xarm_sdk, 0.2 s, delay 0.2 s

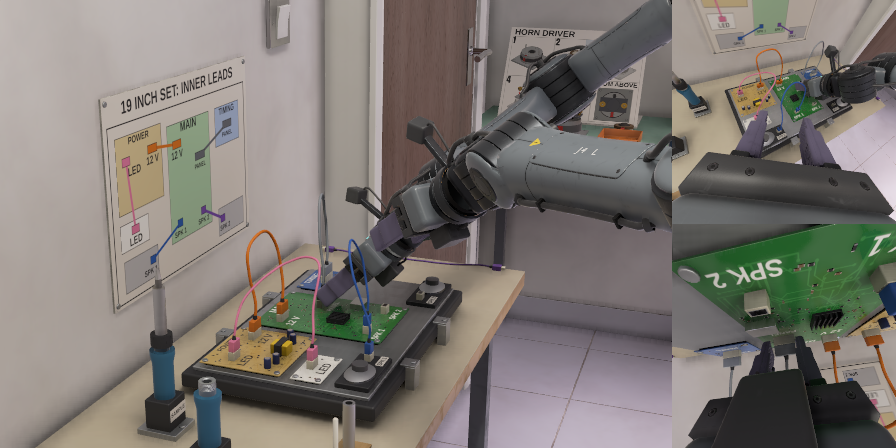R 593 -61 71, 71 -6 -70, 9 100 0, 33. L 437 168 250, 62 -53 -57, -65 -76 0, 46. Base. Camera 169 1344 645, 27 -91 -30, -96 -28 0
right.set_servo_cartesian([592.7, -60.6, 71.1, 179.9, 45.4, 175.0])
right.set_gripper_position(297)
left.set_servo_cartesian([436.6, 167.7, 250.2, 179.7, -55.1, -40.1])
left.set_gripper_position(414)
base.move(0.0, 0.0, 0.0)

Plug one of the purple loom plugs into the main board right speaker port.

right.set_servo_cartesian([592.7, -60.6, 70.2, 179.9, 45.0, 174.9])
right.set_gripper_position(414)
left.set_servo_cartesian([436.6, 167.5, 250.3, 179.7, -55.1, -40.1])
base.move(0.1, -0.1, 0.0)
